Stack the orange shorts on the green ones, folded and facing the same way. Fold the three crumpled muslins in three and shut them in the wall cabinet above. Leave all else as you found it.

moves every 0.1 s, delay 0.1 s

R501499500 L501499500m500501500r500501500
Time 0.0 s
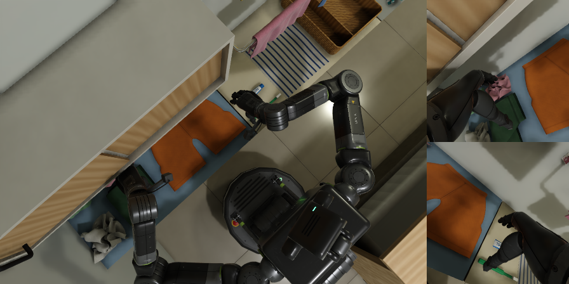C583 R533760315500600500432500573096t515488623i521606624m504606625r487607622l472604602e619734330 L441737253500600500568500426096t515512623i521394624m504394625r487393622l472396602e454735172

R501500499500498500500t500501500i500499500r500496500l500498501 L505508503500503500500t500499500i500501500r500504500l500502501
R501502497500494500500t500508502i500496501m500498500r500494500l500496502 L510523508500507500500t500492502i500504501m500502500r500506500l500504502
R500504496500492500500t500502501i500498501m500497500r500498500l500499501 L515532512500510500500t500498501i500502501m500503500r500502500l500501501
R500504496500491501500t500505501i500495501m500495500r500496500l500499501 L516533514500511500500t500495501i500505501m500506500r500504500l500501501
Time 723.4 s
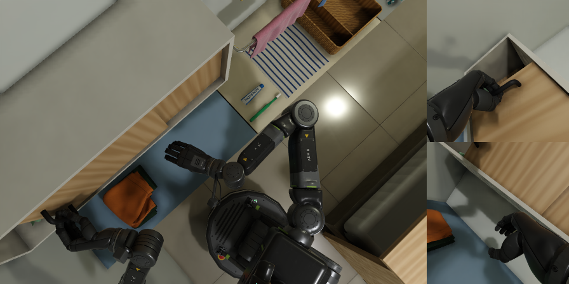C583 R472735268445581522425441530044t514517624i521576625m504576625r487577622l472580610e576724301 L411672231438501579579500562000t515452621i521445624m504447623r488448621l473438609e441728157

Lr500501499e521528529
L502499498e520524526
Lr500502499e513514516
Lr500501500
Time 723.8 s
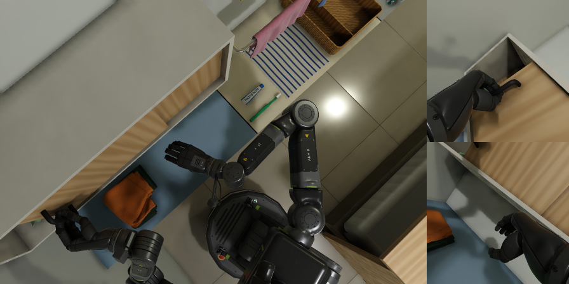C583 R472735268445581522425441530044t514517624i521576625m504576625r487577622l472580610e576724301 L411672231438501579579500562000t515452621i521445624m504447623r488448621l472437609e448739168

hold
hold
L491499488501497500500r500502499
L480499478501494500500
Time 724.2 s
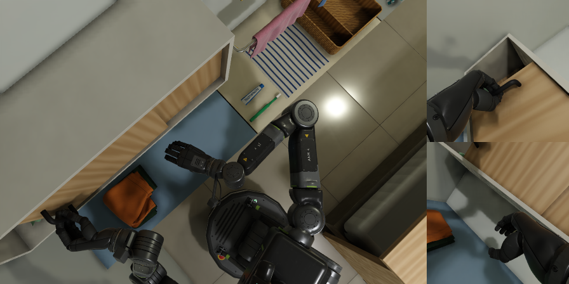C583 R472735268445581522425441530044t514517624i521576625m504576625r487577622l472580610e576724301 L411672231438500579579500562000t515452621i521445624m504447623r488448621l472437609e449740170

L474499472500492499500
L475499473500492499500e492499487
L478499475501491500500e493498488
L480499477501491500500e494498490
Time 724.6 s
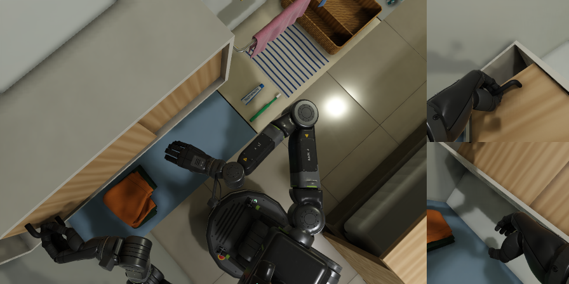C583 R472735268445581522425441530044t514517624i521576625m504576625r487577622l472580610e576724301 L401672222431500572572500569000t515452621i521445624m504447623r487449621l472437609e447740165

L482499479500492499500
L484499480500492499500i499515494
L486499482501493499500
L487499483501495500500
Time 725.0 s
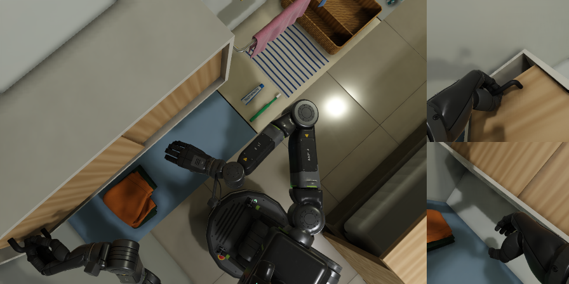C583 R472735268445581522425441530044t514517624i521576625m504576625r487577622l472580610e576724301 L393672214423500564564500577000t515452621i522445625m504447623r487449621l472437609e444740161

L488499484500496500500t503480490
L489499484500496499500
L490499486500496499500
L492499487501497500500t504478489
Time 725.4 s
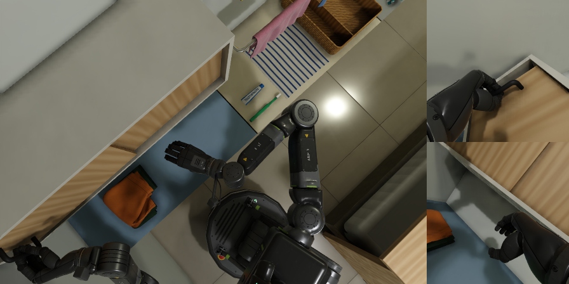C583 R472735268445581522425441530044t514517624i521576625m504576625r487577622l472580610e576724301 L387673209419500559559500581000t515452621i523446625m505447623r487449621l473437609e443739159

L493499488501497500500i497515493
L494499490500497500500t504478488m500504499e497497496
Le498497497
L500499495501499499500
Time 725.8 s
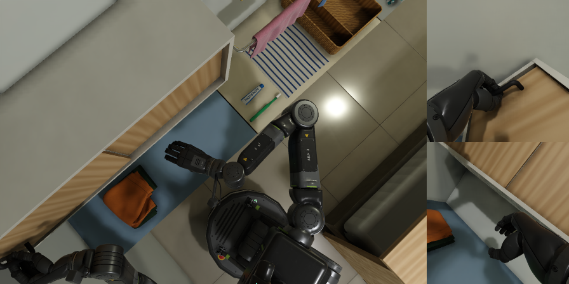C583 R472735268445581522425441530044t514517624i521576625m504576625r487577622l472580610e576724301 L383673205417500555555500583000t515452622i520445625m504448623r487449621l472437609e442739157

Lt504478488
hold
hold
L500499495
L498499493r501501500
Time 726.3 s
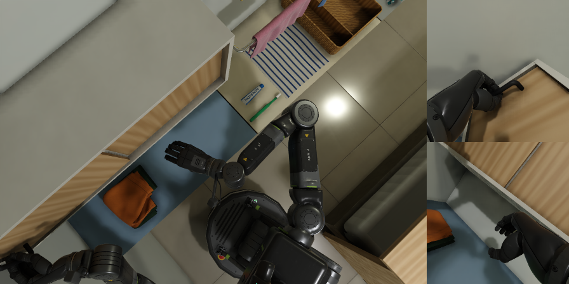C583 R472735268445581522425441530044t514517624i521576625m504576625r487577622l472580610e576724301 L382673205416500554554500584000t514453622i519445625m504448623r487449621l472437609e442739157

hold
Lr500501500l500501500
Li501515494r500503499
hold
